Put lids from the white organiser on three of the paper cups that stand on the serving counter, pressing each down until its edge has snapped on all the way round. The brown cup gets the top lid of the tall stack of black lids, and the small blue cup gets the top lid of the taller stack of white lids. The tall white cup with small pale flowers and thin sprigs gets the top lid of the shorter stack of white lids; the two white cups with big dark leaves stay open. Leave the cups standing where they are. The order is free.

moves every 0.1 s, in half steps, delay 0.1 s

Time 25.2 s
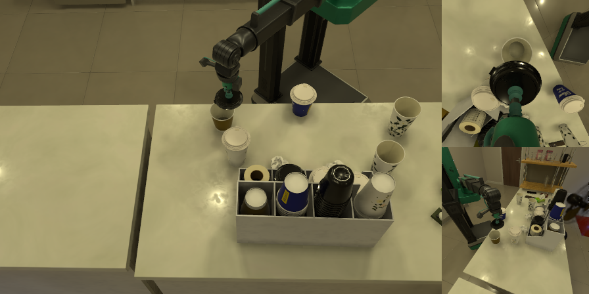C559 R494783472500600500539500592000e509740491

hold
R500500500
hold
R500504500
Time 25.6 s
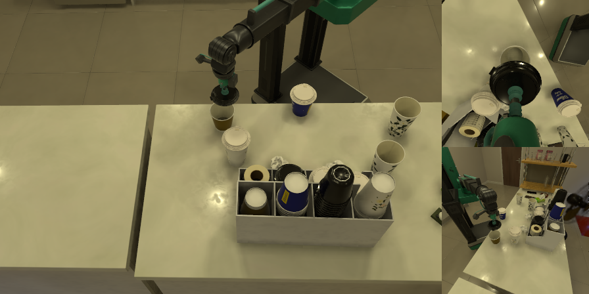C559 R491783475500600500539500592000e507740494

R495518502
R489538506
R485556509
R488566508
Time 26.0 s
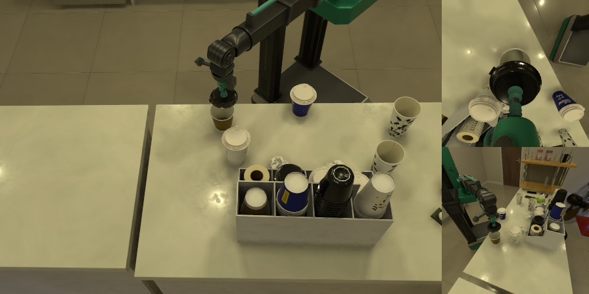C559 R490789476500600500539500592000e506743494

R491574507
R494570504
R495558502
R498540499
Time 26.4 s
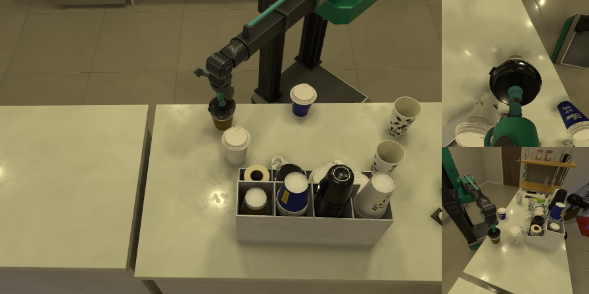C559 R488804477500600500539500592000e504758496

R500524500
R502514501
R500506500
hold
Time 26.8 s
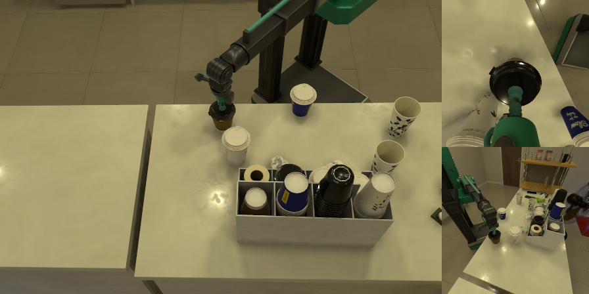C559 R488808477500600500539500592000e504761496

hold
R500502500
R500502500500500500530
hold
hold
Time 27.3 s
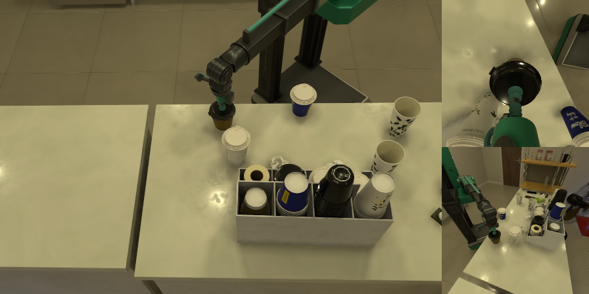C559 R488808477500600500539500592000e504762496

hold
hold
hold
R500498500
R500494500
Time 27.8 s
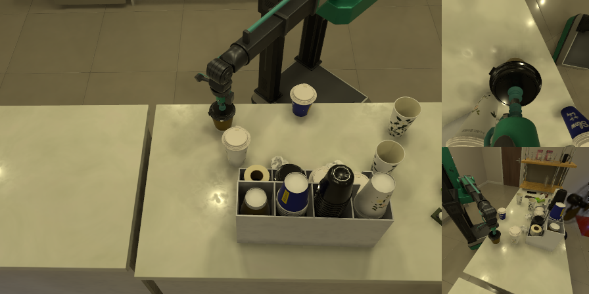C559 R488808477500600500539500592040e504762496

R500488500
R500490500
hold
hold
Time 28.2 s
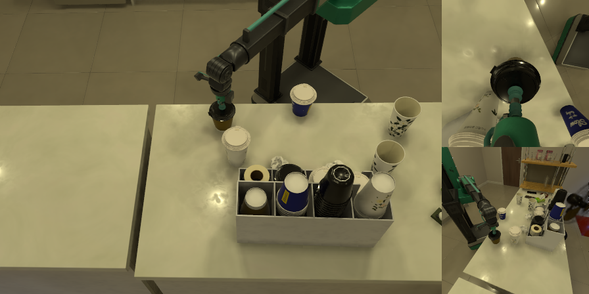C559 R488807477500600500539500592040e504760496

R500510500
R500520500
R500524500
R500522500
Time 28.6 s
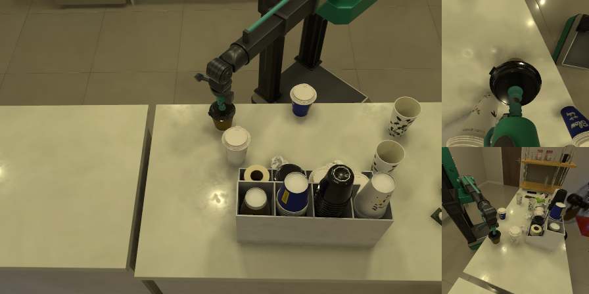C559 R488809477500600500539500592040e504763496

R500522500
R500522500
hold
hold
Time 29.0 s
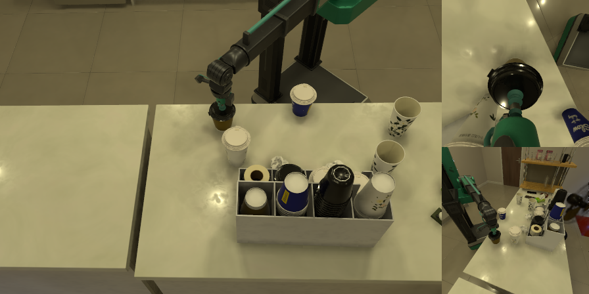C559 R488810477500600500539500592040e504764496

R501510498
R501498498
R500486500
R500474500499500502500
R500466500491500507500
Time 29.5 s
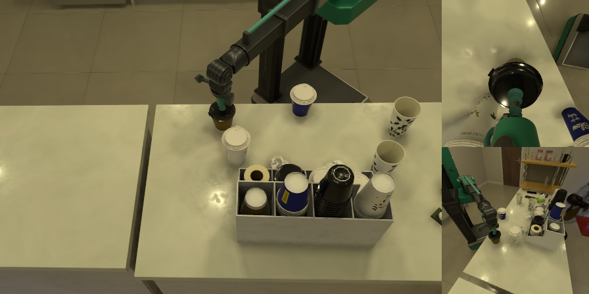C559 R488808477500600500539500592040e505761496

R502456501483500515500
R506438507477500521500
R509424510471500525500
R512416513468500526500
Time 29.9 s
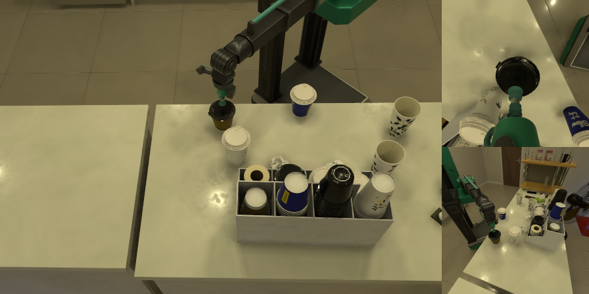C559 R489797477489599487538516591040e512751504

R513418516470500527500
R518418520470500527500
R521420523470500527500
R525420529467500528500
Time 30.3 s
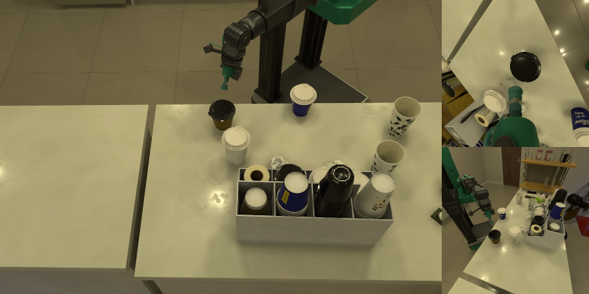C559 R491783480473591469533539586040e520743514

R525424529468500526500
R525430529470500527500
R524442527472500525500
R521454522474500522500
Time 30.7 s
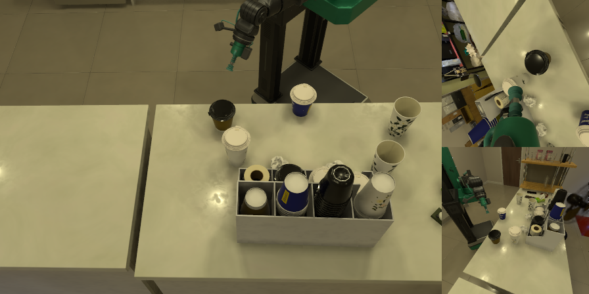C559 R496767486457575450523563574040e533737529

R515468517477500519500
R507484509
R501494503496500505500
hold
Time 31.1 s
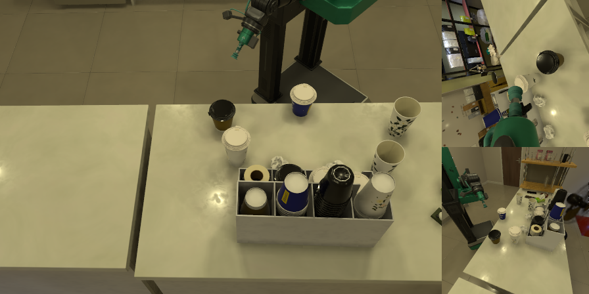C559 R500759490448561440514575564040e540737537

hold
hold
hold
hold
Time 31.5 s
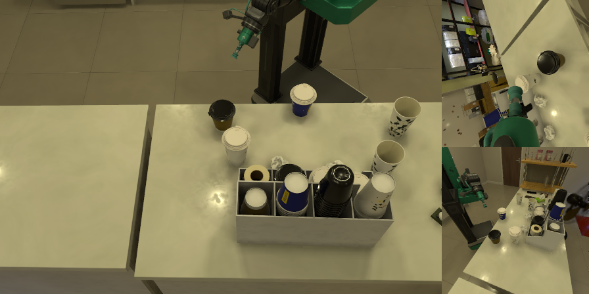C559 R499759490448561440514576564040e540737537

hold
hold
hold
hold
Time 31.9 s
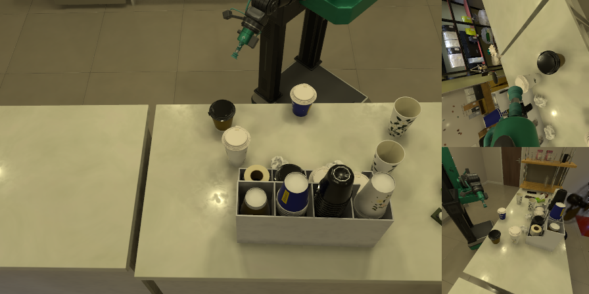C559 R499759490448561440514576564040e540737537

done
